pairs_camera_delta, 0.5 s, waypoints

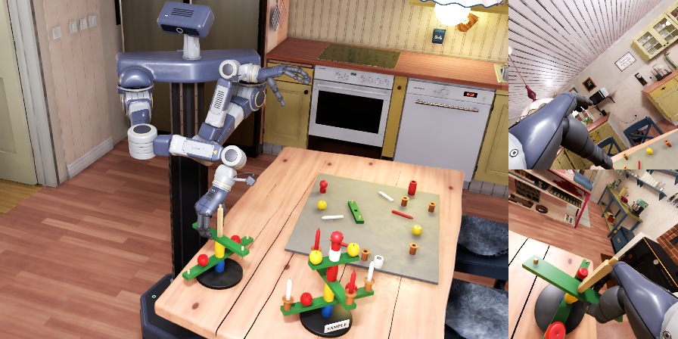R -124 192 1607, 4 92 40, -70 30 -64, 22, tips 15 28 124, 23 65 125, 6 65 125, -10 43 56, -22 41 51. L 135 -260 1773, 71 69 13, -65 57 50, 96, tips 15 12 123, 21 -106 124, 4 -106 125, -13 -107 122, -28 -104 102. Base. Camera 1063, 4 -89 -46

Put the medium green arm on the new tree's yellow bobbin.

R: position x=+0 y=+2 z=+1 rotation rx=+0.2 ry=+0.0 rz=+0.0 grip=+7 thumb thumb_x=+0 thumb_y=-4 thumb_z=+0 index index_x=+0 index_y=+4 index_z=+0 middle middle_x=+0 middle_y=+4 middle_z=+0 ring ring_x=+0 ring_y=+0 ring_z=+0 little little_x=+1 little_y=-1 little_z=+1 | L: position x=+0 y=+0 z=-1 rotation rx=+0.1 ry=+0.0 rz=+0.0
